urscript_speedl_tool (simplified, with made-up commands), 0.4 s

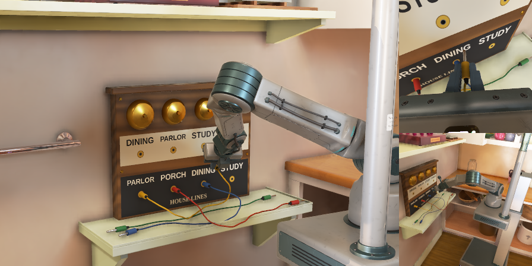R 55 405 1749, -15 59 79, 98 0 19, 13. Base. Camera 551, 0 17 99, 100 0 0

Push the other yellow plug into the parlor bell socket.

speedl(in_tool([0.037, -0.197, -0.136, 0.52, -0.02, -0.39]), a=5)
rq_move(254)
set_base([0.000, 0.000, 0.000])
